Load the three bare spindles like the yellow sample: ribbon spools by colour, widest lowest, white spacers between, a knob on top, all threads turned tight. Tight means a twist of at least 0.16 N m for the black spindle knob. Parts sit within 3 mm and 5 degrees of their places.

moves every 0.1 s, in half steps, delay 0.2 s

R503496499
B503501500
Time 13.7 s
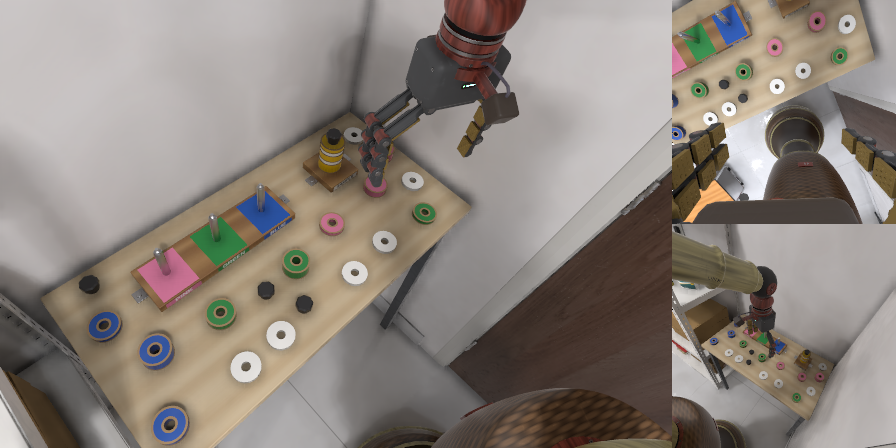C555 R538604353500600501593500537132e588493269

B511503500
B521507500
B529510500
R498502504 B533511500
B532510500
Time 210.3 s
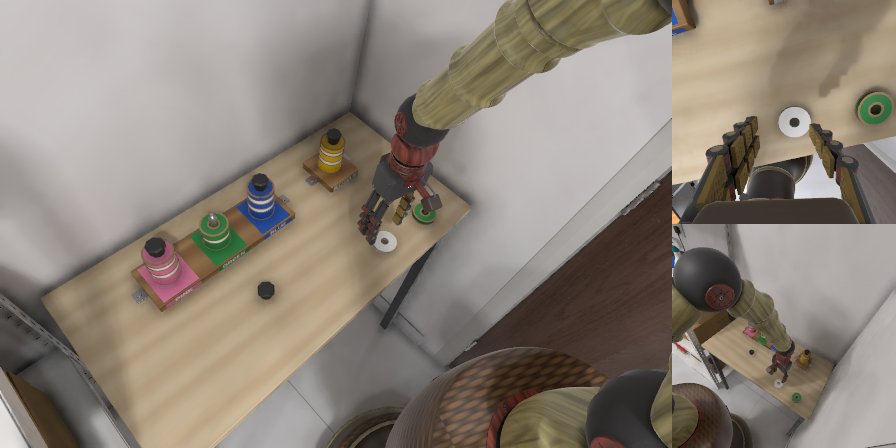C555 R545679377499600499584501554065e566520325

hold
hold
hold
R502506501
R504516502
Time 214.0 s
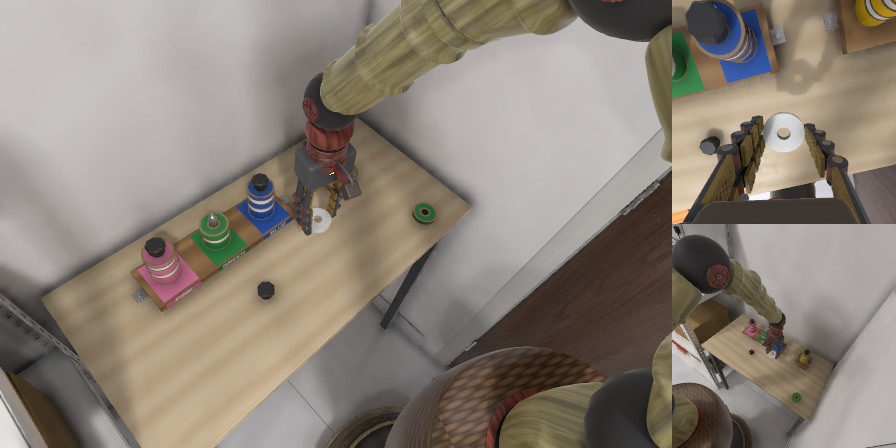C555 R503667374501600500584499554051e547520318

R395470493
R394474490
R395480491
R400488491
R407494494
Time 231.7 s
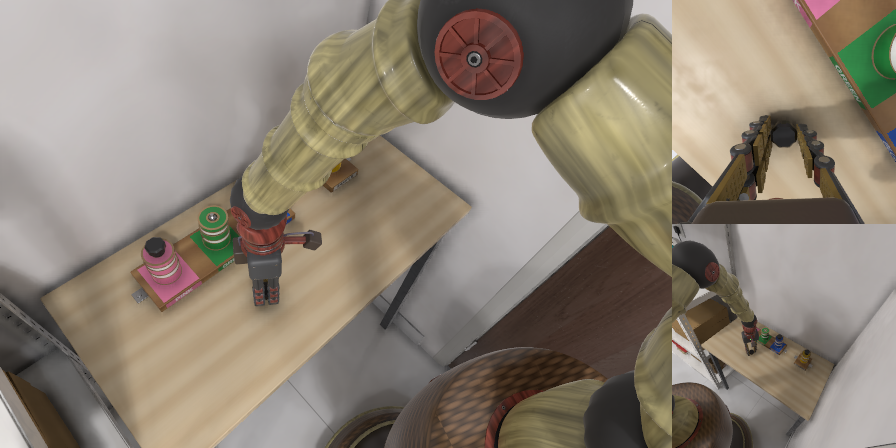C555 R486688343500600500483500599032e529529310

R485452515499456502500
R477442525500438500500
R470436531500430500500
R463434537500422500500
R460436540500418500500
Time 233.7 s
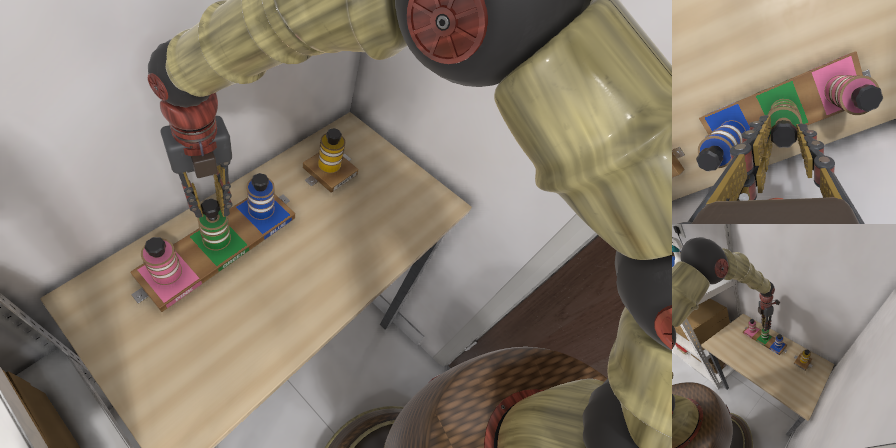C555 R459661370500600500409500459032e526528316

R503508499
hold
R503502497500508500500
R503498497500546500500
R503498497500588500500
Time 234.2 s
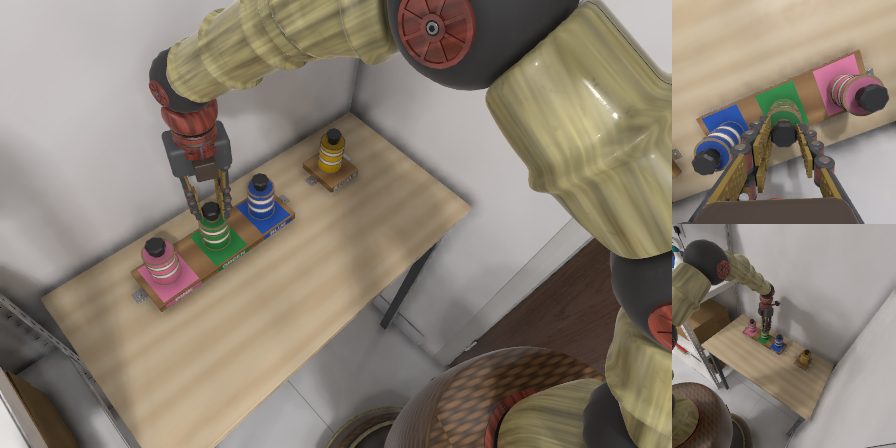C555 R459663370500600500408500461032e525529316

R502498496500614500500
R502498496500620500500
R502498496500620500500
R503498499500618500500
R503498499500618500500
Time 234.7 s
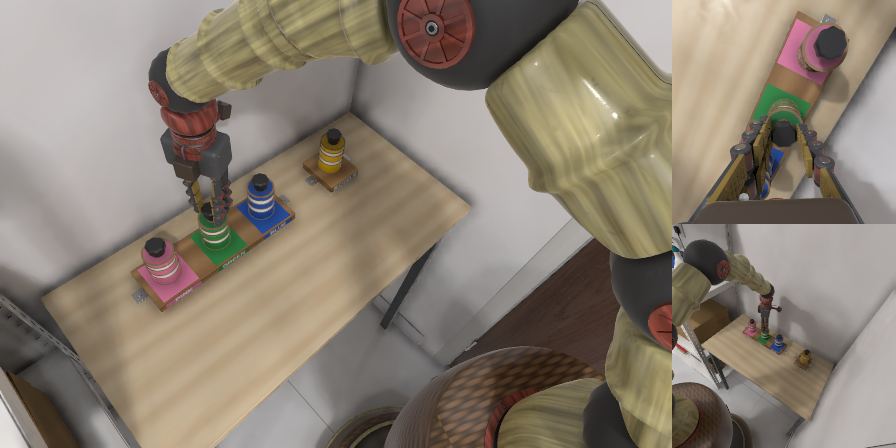C555 R459663370500600500413500549032e525529316

R503498499500618500500
R503498499500620500500
R503498499500620500500
R503498499498618499500
R504498500498618499500
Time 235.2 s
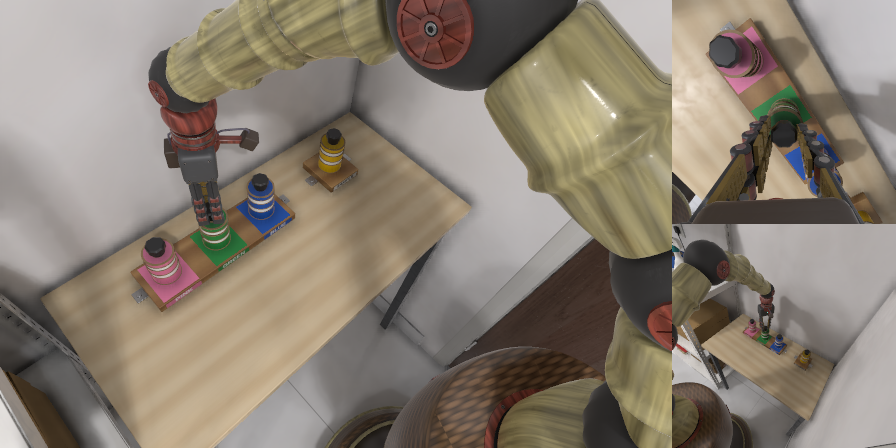C555 R459663370500600500499500600032e525530317

R504498500500620500500
R504498500500620500500
R504498500500618500500
R504498500498618499500
R505498498500618500500
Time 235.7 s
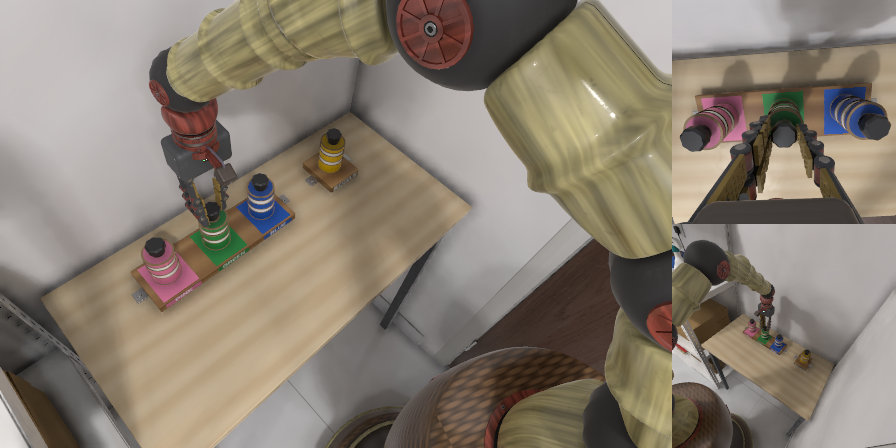C555 R459663370500600500586500551032e525530317

R505498498501620498500
R505498498501620498500
R505498498500618500500
R505498498501618498500
R506498496499618497500
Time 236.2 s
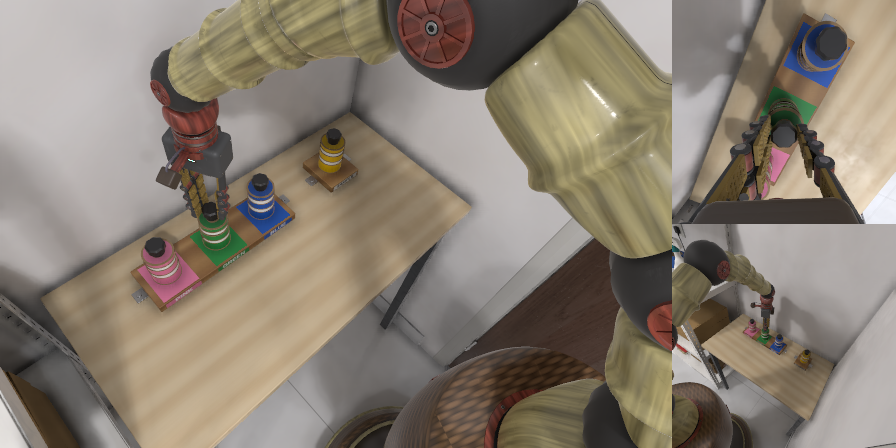C555 R459663370499600500587501452032e525529317

R506498496498620499500
R506498496498612499500
R506498496498572499500
R505498498498530499500
hold
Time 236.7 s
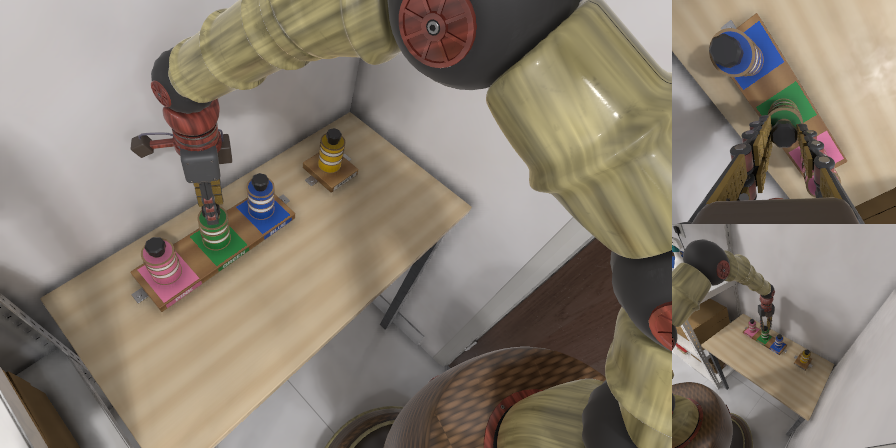C555 R459663370499600501514501401032e525529317

hold
R505498498498498499510
hold
hold
hold
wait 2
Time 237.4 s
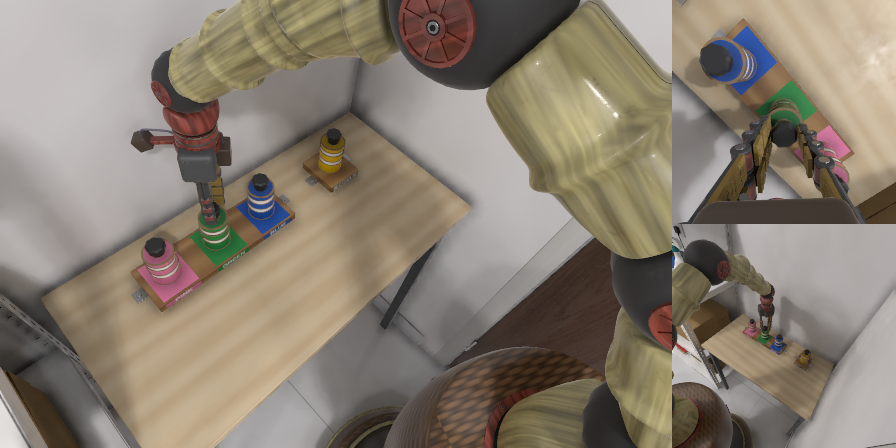C555 R459663370500600500511500401034e525529317

R501494498500492500500
R501496498500454500500
R501496498500410500500
R503496499500386500500
R503496499499382502500
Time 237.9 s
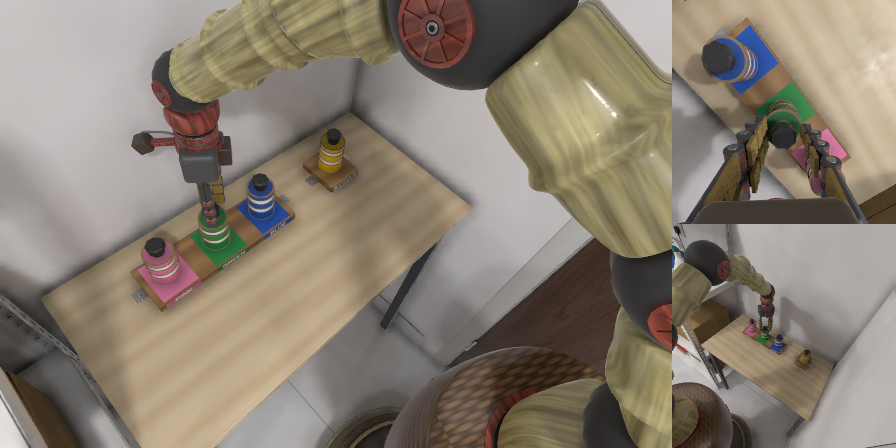C555 R459664370500600500531500405042e525530317

R503496499499382502500
R503496499499382502500
R503496499500380500500
R503496499500380500500
R503496499499382502500
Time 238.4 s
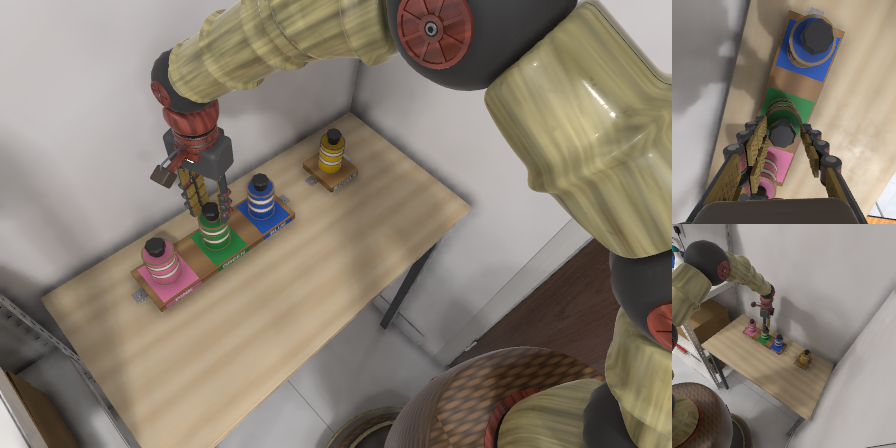C555 R459664370500600500598500479042e525530317

R503496499499382502500
R503496499499382502500
R501496498500380500500
R501496498500382500500
R503496499501382503500
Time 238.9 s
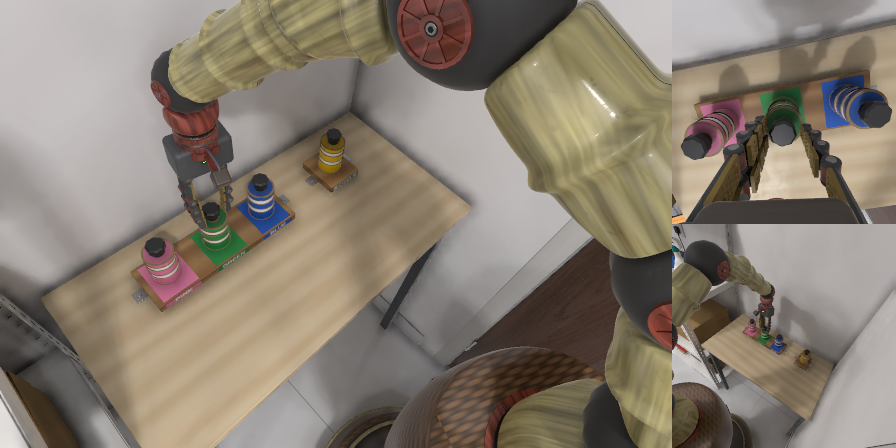C555 R459663370500600500567500574042e525530317

R502496501499382502500
R503496499500380500500
R503496499500380500500
R503496499499382502500
R503496499499382502500
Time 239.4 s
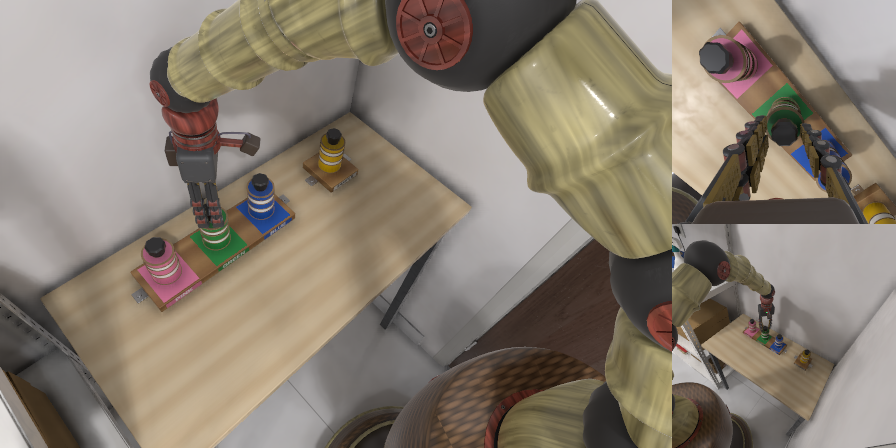C555 R459663370500600500469500595042e525530317

R503496499499382502500
R503496499500382500500
R503496499500382500500
R501496498499380502500
R501496498499388502500
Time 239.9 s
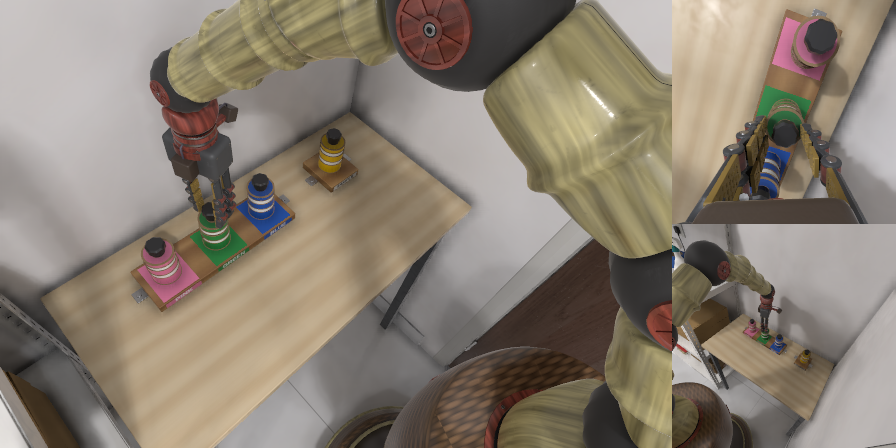C555 R459663370501600500402501521042e525530317

R503496499501428503500
hold
R503496499500496500500
R503496499500500500481
hold
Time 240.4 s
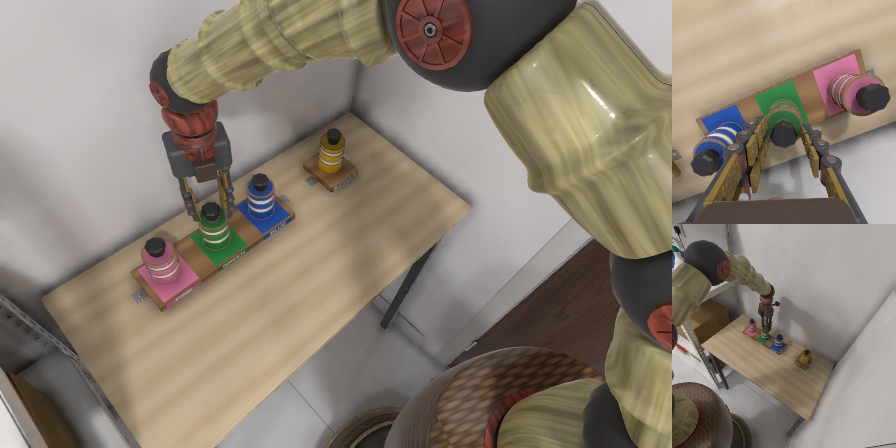C555 R459663370500600500409500459042e525530317

hold
hold
hold
hold
hold
